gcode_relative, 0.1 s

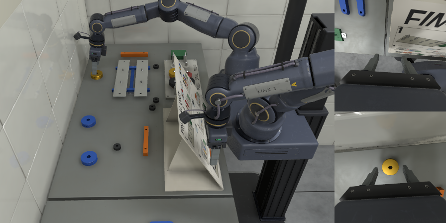R 701 -336 912, 17 0 -98, -1 -100 0, 71. L 252 327 1043, 0 0 -100, 0 -100 0, 65. Base. Camera 405 976 1759, -2 -76 -65, -100 3 0

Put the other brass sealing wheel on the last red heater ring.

T1 G91 G1 X0.3 Y0.1 Z-8.3
